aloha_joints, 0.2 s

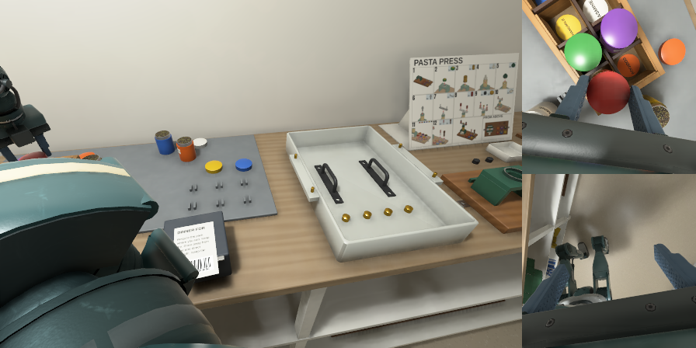R joints -17 141 42 87 -41 103 -150, 391 -279 400, 0 0 -100, 0 -100 0, 110. L joints 97 129 -84 80 -111 87 -130, 35 791 126, -6 33 -94, 98 19 1, 51. Torso joints 315. Base. Head 45 39. Camera 90 60 455, 55 55 -63, 70 -71 0
[1.687, 2.251, -1.470, 1.392, -1.937, 1.521, -2.264, 0.46, -0.288, 2.461, 0.733, 1.526, -0.714, 1.798, -2.613, 1.00, 0.315, 0.000, 0.000, 0.000, 0.779, 0.679]

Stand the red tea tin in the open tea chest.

[1.711, 2.260, -1.534, 1.396, -1.944, 1.472, -2.251, 0.36, -0.288, 2.462, 0.734, 1.523, -0.714, 1.800, -2.614, 1.00, 0.315, 0.000, 0.000, 0.000, 0.778, 0.680]
